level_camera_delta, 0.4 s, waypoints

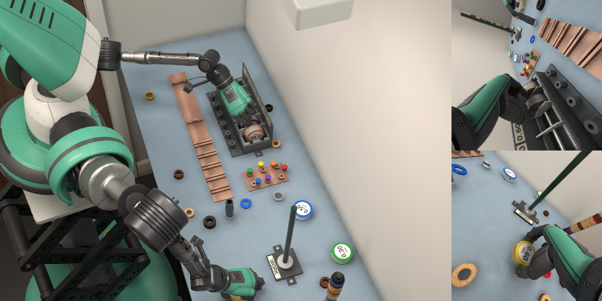R 34 1520 667, 0 100 0, 95 0 30, 62, tips 15 8 124, 24 85 126, 6 85 125, -10 41 66, -21 39 60. L 65 1460 1209, 51 85 16, -29 -1 96, 14, tips 15 -26 124, 15 -64 126, 7 -45 63, -10 -43 56, -22 -42 51. Base. Camera 1540, 0 80 60, 100 0 0

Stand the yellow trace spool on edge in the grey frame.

R500500500500500500487t500504500i500492500m500493500r500500500l500500500 L500500500500500500504t500501500i500495500m500501505r500501504l500501504 B500500500
